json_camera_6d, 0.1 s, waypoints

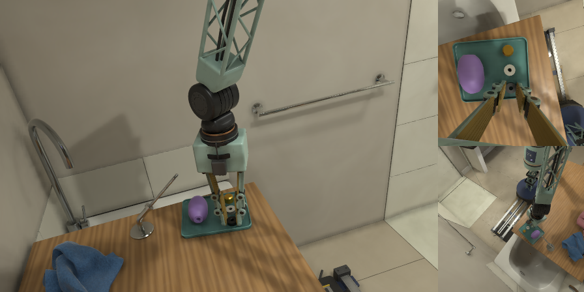R 33 185 918, 13 87 48, 98 -4 -19, 28. Base. Camera 638, -14 -87 -48
{"arm": {"position": [0.033, 0.185, 0.918], "rotation": [0.148, -0.495, 0.856, 0.980, -0.042, -0.194], "gripper": 0.028}, "base": [0.000, 0.000, 0.000]}

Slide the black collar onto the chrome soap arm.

{"arm": {"position": [0.018, 0.150, 0.910], "rotation": [0.227, -0.415, 0.881, 0.974, 0.095, -0.207], "gripper": 0.000}, "base": [0.000, 0.000, 0.000]}
